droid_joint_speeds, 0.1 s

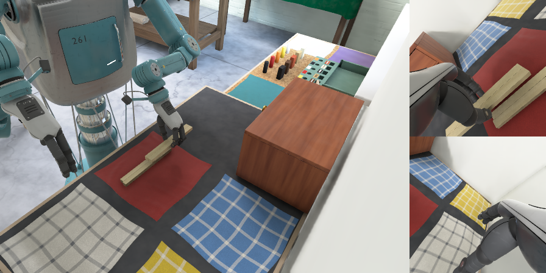R joints 38 25 2 121 27 -113 12, 491 -311 226, 0 0 -100, 100 0 0, 96, tips 15 -12 123, 21 106 124, 4 106 125. L joints 51 12 -68 99 11 -93 71, 492 16 58, 0 0 -100, -100 -8 0, 23, tips 15 -24 125, 21 -62 125, 4 -61 125. Torso joints 315. Base. Camera 1003 -429 687, -48 57 -67, 73 68 6

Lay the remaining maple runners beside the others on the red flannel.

[0.00, 0.00, 0.00, 0.00, 0.00, 0.00, 0.00, 0.00, 0.000, 0.000, 0.000, 0.000, 0.000, 0.000, 0.000, 0.000, 0.000, 0.16, -0.51, -0.24, -0.46, -0.01, 0.00, 0.16, 0.92, 0.000, 0.000, 0.000, 0.000, 0.000, 0.000, 0.000, 0.000, 0.000, 0.001, 0.000, 0.000, 0.00]
